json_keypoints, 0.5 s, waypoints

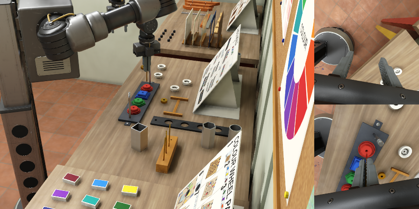R 439 52 118, 0 0 -100, 99 13 0, 3. L 380 388 182, 1 0 -100, 100 0 1, 56. Base. Camera 64 -1429 860, 24 82 -52, 96 -27 2
{"right": {"points": [439.0, 52.0, 238.3, 427.9, 50.6, 118.2, 451.0, 53.6, 118.3]}, "left": {"points": [379.4, 388.5, 302.3, 417.9, 388.3, 182.5, 342.0, 388.0, 182.1]}, "base": [0.0, 0.0, 0.000]}

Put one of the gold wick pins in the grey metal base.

{"right": {"points": [439.0, 51.1, 212.1, 429.5, 49.7, 92.1, 449.4, 52.3, 92.1]}, "left": {"points": [379.2, 388.8, 302.2, 417.8, 388.6, 182.4, 341.9, 388.3, 182.0]}}
